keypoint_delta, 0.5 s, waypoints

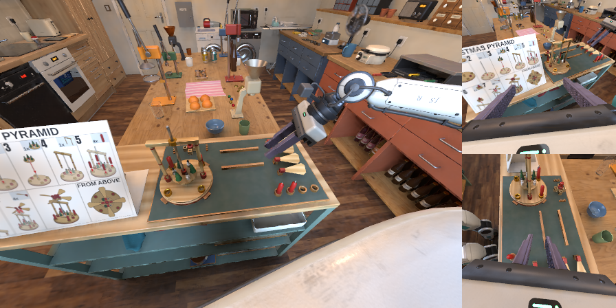R 126 358 358, -56 83 8, 13 -1 99, 34. L -406 235 19, 25 56 79, 97 -12 -22, 128. Base. Head -21 47. Camera 497, 0 73 69, 100 0 0

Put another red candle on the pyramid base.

R617530413501500500501501500 L500500500500500500500500500 B500500500
